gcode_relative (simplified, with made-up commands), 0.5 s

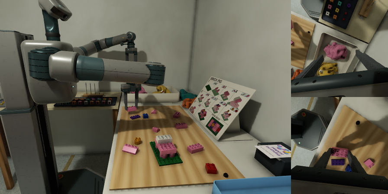R 461 69 57, 0 0 -100, 98 18 0, 62. L 539 481 290, 0 -1 -100, -35 94 -1, 128. Base. Camera 279 -931 429, 26 92 -28, 96 -27 2

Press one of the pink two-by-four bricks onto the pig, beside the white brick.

T1 G91 G1 X14.1 Y-115.8 Z30.9 A-0.1 B-0.2 C-3.1 S50.3
T2 G91 G1 X0.0 Y-0.3 Z0.2
